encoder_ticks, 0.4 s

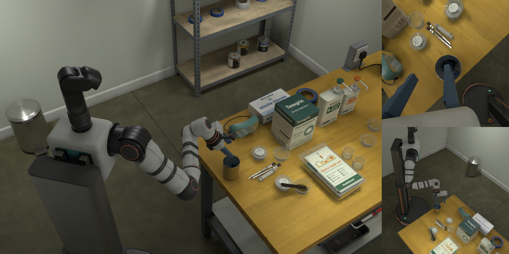R joints -8 41 114 6 -98 -95, 365 -451 141, 15 -55 -82, -96 -26 -1, 69. Torso joints 937. Camera -770 -603 1458, 68 19 -71, 25 -97 -2
1957,2519,3343,2121,931,965,69,937

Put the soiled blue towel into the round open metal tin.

2091,2294,3196,1759,1010,827,88,937
